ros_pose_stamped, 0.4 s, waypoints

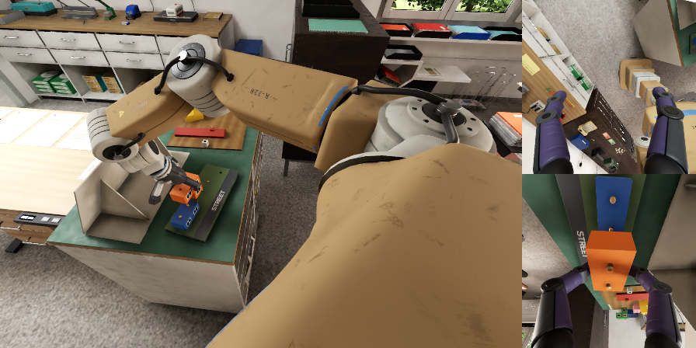R 484 -283 132, 11 -36 -93, 95 30 0, 42, tips 0 -29 146, 0 29 146. L 383 426 630, 0 0 -100, 0 -100 0, 126, tips 0 75 146, 0 -74 147. Base. Head -56 49. Camera 61 -64 664, 37 -55 -75, -83 -56 0
right_pose: {position: {x: 0.4842, y: -0.2835, z: 0.1323}, orientation: {x: 0.581, y: 0.790, z: -0.116, w: 0.155}}
right_gripper: {position: 0.0421}
right_thumb: {thumb_x: 0.0000, thumb_y: -0.0293, thumb_z: 0.1456}
right_index: {index_x: 0.0000, index_y: 0.0294, index_z: 0.1462}
left_pose: {position: {x: 0.3826, y: 0.4262, z: 0.6296}, orientation: {x: 1.000, y: 0.000, z: 0.000, w: 0.001}}
left_gripper: {position: 0.1261}
left_thumb: {thumb_x: 0.0000, thumb_y: 0.0746, thumb_z: 0.1460}
left_index: {index_x: 0.0000, index_y: -0.0741, index_z: 0.1465}
base: {forward: 0.0000, left: 0.0000, turn_left: 0.000}
head: {pan: -0.974, tilt: 0.848}

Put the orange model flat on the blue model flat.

right_pose: {position: {x: 0.4866, y: -0.2880, z: 0.1056}, orientation: {x: 0.583, y: 0.790, z: -0.112, w: 0.151}}
right_gripper: {position: 0.0272}
right_thumb: {thumb_x: 0.0000, thumb_y: -0.0131, thumb_z: 0.1413}
right_index: {index_x: 0.0000, index_y: 0.0050, index_z: 0.1390}
left_pose: {position: {x: 0.3825, y: 0.4261, z: 0.6296}, orientation: {x: 1.000, y: 0.000, z: 0.001, w: 0.000}}
